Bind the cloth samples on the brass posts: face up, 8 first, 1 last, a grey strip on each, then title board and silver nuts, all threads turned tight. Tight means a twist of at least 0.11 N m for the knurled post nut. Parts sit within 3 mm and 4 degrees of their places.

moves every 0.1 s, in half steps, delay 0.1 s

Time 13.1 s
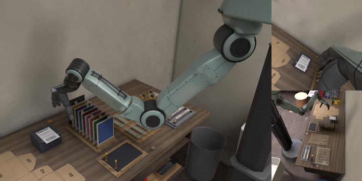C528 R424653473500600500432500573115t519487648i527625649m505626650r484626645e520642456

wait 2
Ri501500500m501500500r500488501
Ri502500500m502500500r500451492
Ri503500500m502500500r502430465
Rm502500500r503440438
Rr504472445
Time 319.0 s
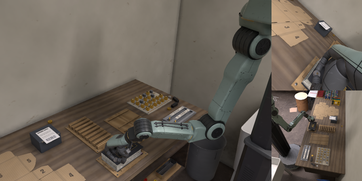C528 R482714463499600500418500558005t522538628i524570630m508554576r487552568e590671477

R502500498500578498500
R502500496500580498500
R502500496500580498500
R500500496500570498500
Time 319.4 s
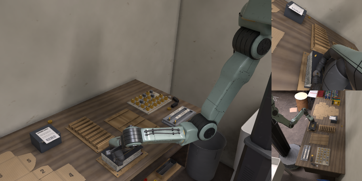C528 R483714462499600500464500593005t522538628i524571630m508554576r487552568e577665469

R500500498500540498500
hold
hold
R500500500498498500500i502492496
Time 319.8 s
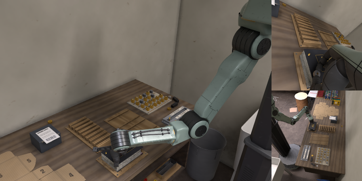C528 R483714462500600501496499600005t522538628i524571630m508554576r487552568e568660465

R500500500498496500500t501504498i501496498
R500498500500494500500t499500500i500499500
R500498500500494500500t500499500i499500500
R500496500500496500500t500499500i500501500
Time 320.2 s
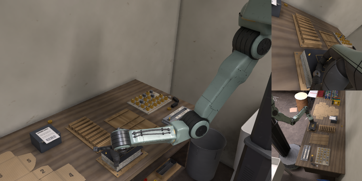C528 R483714462500600500494500600006t522537628i524571631m508554576r487552568e568660466

R500494500500490500500i500501499
R500496500500464500500t500498499i500502499
R500500502500438500500t500494500i499506499m500499502r500499502
R500500504500426500500i499509499m500499507r500498506
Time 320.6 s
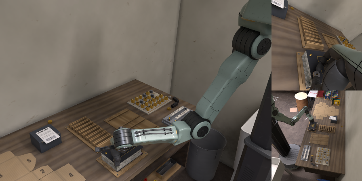C528 R483713462500600500480500598008t522536628i524573631m508554576r487552568e572662467

R500500504500424500500t500498501i499506500m500498509r500497508
R500500502498424502500m500499509r500498508
R498500500498424502500i500499501m499500506r500499506
R498500502500428502500m499501504
